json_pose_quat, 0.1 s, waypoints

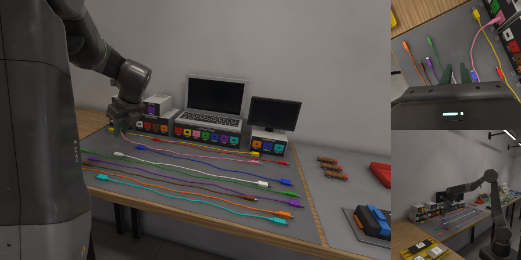R 461 326 80, 3 44 -90, 100 -6 0, 20. Base. Camera 27 -227 392, 79 46 -40, 53 -85 6
{"arm": {"position": [0.461, 0.326, 0.080], "rotation": [0.155, -0.710, -0.667, -0.164], "gripper": 0.020}, "base": [0.000, 0.000, 0.000]}

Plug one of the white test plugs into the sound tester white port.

{"arm": {"position": [0.449, 0.309, 0.074], "rotation": [0.173, -0.631, -0.742, -0.147]}}
